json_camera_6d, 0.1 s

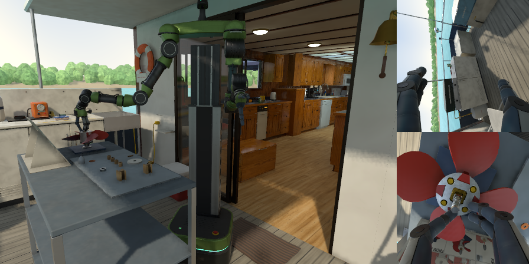R -790 -19 1638, 2 98 20, 91 6 -41, 19, tips 0 -19 146, 12 17 147, -12 17 147. L 224 -109 1183, -1 54 -84, 0 84 54, 126, tips 0 75 145, 12 -74 147, -12 -74 147. Base. Camera 456, 0 -98 -20
{"right": {"position": [-0.790, -0.019, 1.638], "rotation": [0.417, -0.196, 0.888, 0.909, 0.064, -0.413], "gripper": 0.019, "thumb": [0.000, -0.019, 0.146], "index": [0.012, 0.017, 0.147], "middle": [-0.012, 0.017, 0.147]}, "left": {"position": [0.224, -0.109, 1.183], "rotation": [-1.000, -0.004, 0.009, 0.002, 0.840, 0.543], "gripper": 0.126, "thumb": [0.000, 0.075, 0.145], "index": [0.012, -0.074, 0.147], "middle": [-0.012, -0.074, 0.147]}, "base": [0.000, 0.000, 0.000]}

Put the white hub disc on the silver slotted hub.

{"right": {"position": [-0.790, -0.051, 1.632], "rotation": [0.417, -0.195, 0.888, 0.909, 0.064, -0.413], "gripper": 0.018, "thumb": [0.000, -0.018, 0.146], "index": [0.012, 0.017, 0.147], "middle": [-0.012, 0.017, 0.147]}, "left": {"position": [0.224, -0.109, 1.183], "rotation": [-1.000, -0.005, 0.008, 0.000, 0.839, 0.543], "gripper": 0.126, "thumb": [0.000, 0.075, 0.145], "index": [0.012, -0.074, 0.147], "middle": [-0.012, -0.074, 0.147]}, "base": [0.000, 0.000, 0.000]}
